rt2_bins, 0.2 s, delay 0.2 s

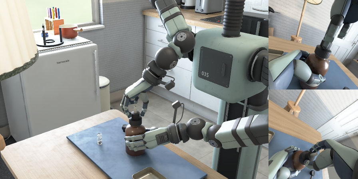R 479 -19 955, -1 1 -100, 84 -55 -1, 28, tips 13 19 104, 20 60 105, 5 60 105, -8 34 55. L 478 -19 873, 17 -92 -34, -98 -18 0, 60, tips 13 -5 105, 18 -77 105, 4 -77 105, -10 -77 102. Base. Camera 1004 660 1417, -56 -73 -40, -79 61 0

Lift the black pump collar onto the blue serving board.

0 128 128 128 128 128 128 232 128 130 127 128 128 127 128 128 127 128 128 128 128 128 128 128 128 128 111 128 128 128 128 128 128 128 128 128 128 128 128 128 128 128
